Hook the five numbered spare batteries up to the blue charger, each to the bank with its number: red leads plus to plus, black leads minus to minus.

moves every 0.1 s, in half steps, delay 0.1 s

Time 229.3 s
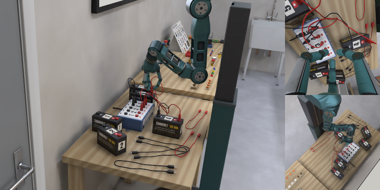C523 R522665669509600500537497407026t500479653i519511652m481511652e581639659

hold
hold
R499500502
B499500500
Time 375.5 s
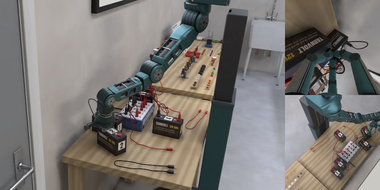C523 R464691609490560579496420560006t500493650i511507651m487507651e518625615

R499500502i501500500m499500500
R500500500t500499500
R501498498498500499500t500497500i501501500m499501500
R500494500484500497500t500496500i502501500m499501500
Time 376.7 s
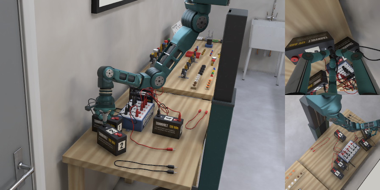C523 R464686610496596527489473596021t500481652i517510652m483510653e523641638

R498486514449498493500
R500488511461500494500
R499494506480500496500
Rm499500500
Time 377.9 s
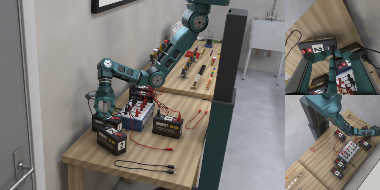C523 R464684612500600500487500599014t500485652i513508653m487508653e524643646

Rt500505500i495497500m505497500
Rt500505500i495497500m505497500
Rt500505500i495497499m506497499
R500504500t500505500i495497499m506497499
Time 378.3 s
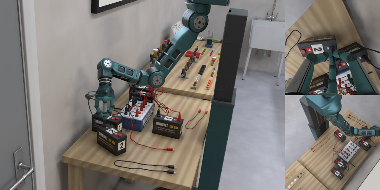C523 R464684612500600500487500599002t500492652i509505653m491505654e524643646

R501510498t500505500i494497499m506496499
R501516498t500506500i494496499m503498499
R501520498t500506499i498499498
R501522498t500505497i493496496m508495496
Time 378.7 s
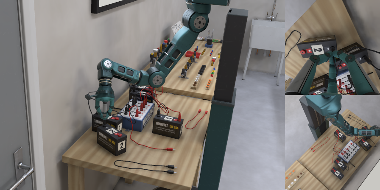C523 R464685612499600500487500599000t500495654i508505655m492505654e524643646

R500524500t500508496i487493493m513492493
R499522502t500509495i483490491m517490491
R499522502t500510495i484491491m516491491
hold
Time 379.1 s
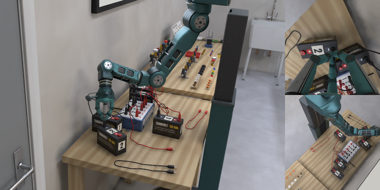C523 R465686611499600500487500599000t500496653i507504654m493504654e524643646

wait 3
R499526502
R499528502
R499530502
R499532502
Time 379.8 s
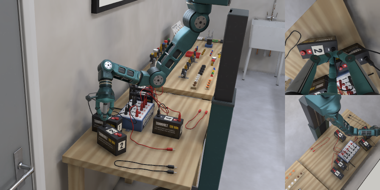C523 R465686611499600500487500599000t500496653i507504654m493504654e524643646

hold
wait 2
R496506498501500498500t500509495i486492491m514492491
R500506500t500500498i494497495m506497495
R500506500500500500500t500489499i505503498m494503498
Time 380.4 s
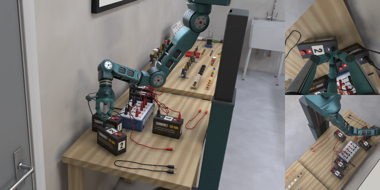C523 R464686611499600500487500599000t500495653i507504654m493504654e524643646

R501502503t500484500i511506499m489506499
R503494503i512507500m488507500
R501484503m489506500
R500468500t500497500i504502500m496503500
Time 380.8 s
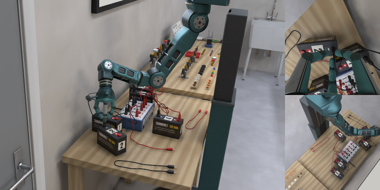C523 R465685611499600500487500599024t500480653i518510652m482510652e524643646

R498450499
R500430500m501499501
R500422500
R502446501
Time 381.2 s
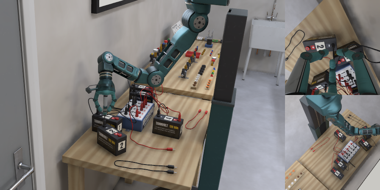C523 R465674611499600500487500599027t500479652i519511652m481511653e522642646

hold
R500498500
hold
hold
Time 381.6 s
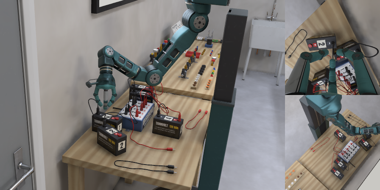C523 R465669611499600500487500599026t500479652i519511652m481511653e520640645

R500492500e502492501
R502474501e502474501
R500458500e500460500
R500448500e498454499
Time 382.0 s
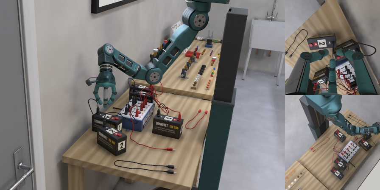C523 R465664611499600500487500599026t500479652i519511652m482511653e520636645

R500448500e498454499
R500450500e500454500
R500460500e502458501
R500474500e505464502
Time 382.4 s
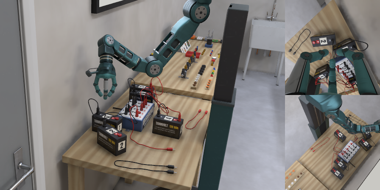C523 R465655611499600500487500599026t500479652i519511652m482511653e519628645

hold
hold
hold
hold
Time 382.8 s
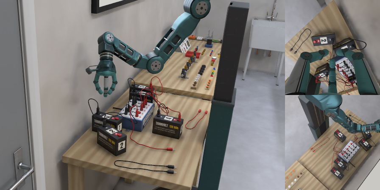C523 R465653611499600500487500599026t500479652i519511652m482511653e520624645

hold
R503502493500488509500
R507508484503474519500
R509514474506460527500
R511516465505450533500
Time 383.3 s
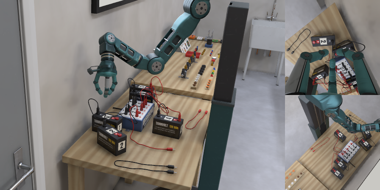C523 R465653610493600500479498598026t500479652i519511652m482511653e522625644

R510516463504444535500
R508518462505442533500
R507518464507442534500
R508518462506442531500
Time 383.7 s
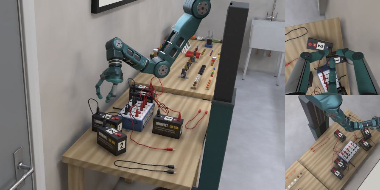C523 R466657602470595497446485583026t500479652i519511652m482511653e528628642

R511520461506440531500
R511520461507440529500
R514524463508438527500
R519526462507438525500
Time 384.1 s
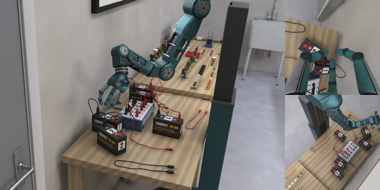C523 R468661593452586483420465549026t500479652i519511652m482511653e535631640

R524530465508438521500
R528532466509436519500
R533536469508434517500
R537538470509436515500
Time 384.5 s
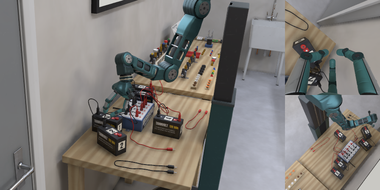C523 R473667585451580466414450507026t500479652i519511652m482511653e540633640

R542540475508436512500
R547542477509434510500
R554546482508432508500
R559548484507432505500
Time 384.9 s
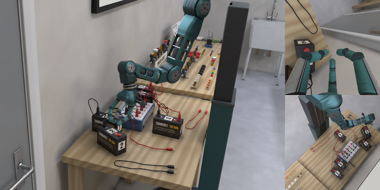C523 R482676580464579450425444466026t500479652i519511652m482511653e543634640

R561548490508434501500
R565548496509434500500
R569548502509434495500
R573550508508434492500
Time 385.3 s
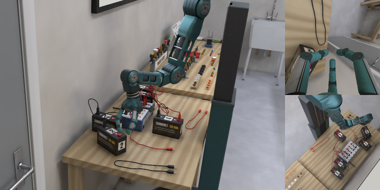C523 R494685578485581443446445436026t500479652i519511652m482511653e544634640

R572548514508434491500
R574548519509434489500
R576544527509434484500
R574544535510436482500
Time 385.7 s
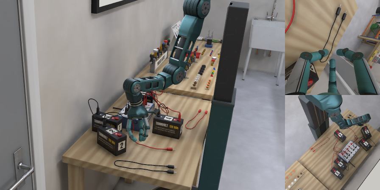C523 R510695581517584449479452415026t500479652i519511652m482511653e546634639

R573542543513438480500
R573540552515440476500
R571538562518440475500
R567534566518444473500
